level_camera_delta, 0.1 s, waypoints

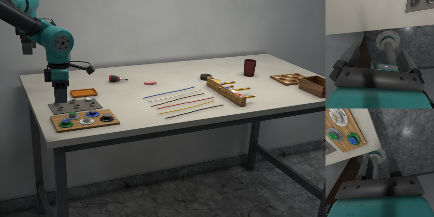R -320 512 1338, 0 100 0, 26 0 -96, 38. L -536 460 1749, 0 100 0, 13 0 -99, 94. Camera 674, 1 38 93, 100 -4 0

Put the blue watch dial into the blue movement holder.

R492563573500499500500 L500500500
